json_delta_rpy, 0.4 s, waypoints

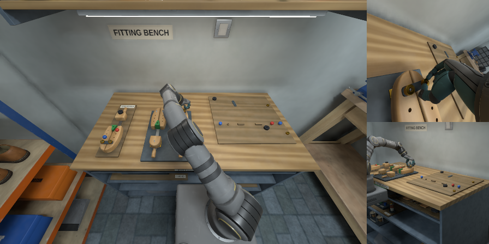R 590 152 65, 0 0 -100, 54 -84 0, 7, tips 15 24 91, 15 51 93, 5 37 55. Base. Head 0 49. Camera 18 160 622, 65 0 -76, 0 -100 0

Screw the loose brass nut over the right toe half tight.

{"arm": {"position": {"x": 0.0, "y": -0.2, "z": 0.4}, "rotation": {"roll": 0.4, "pitch": -0.1, "yaw": 52.7}, "grip": 0.17, "thumb": {"thumb_x": 0.0, "thumb_y": -3.0, "thumb_z": 0.0}, "index": {"index_x": -1.0, "index_y": 6.5, "index_z": -1.1}, "middle": {"middle_x": 0.0, "middle_y": 0.0, "middle_z": 4.0}}}
